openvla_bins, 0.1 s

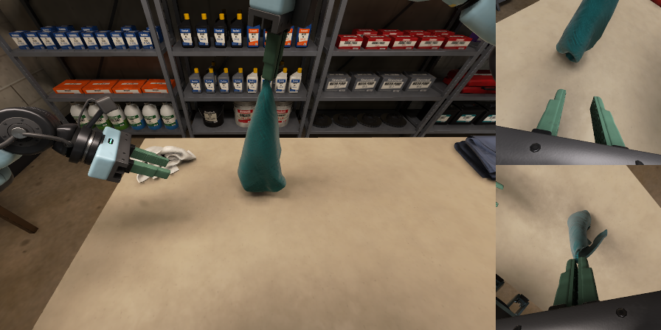R 41 -169 348, -10 64 76, 53 -62 59, 3. L -191 5 432, 73 29 62, 38 59 -72, 34. Base. Head 0 46. Camera 1338, 0 -70 -72

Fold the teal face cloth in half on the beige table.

129 124 122 129 121 120 12 132 129 128 133 132 125 79 128 128 128 128 128
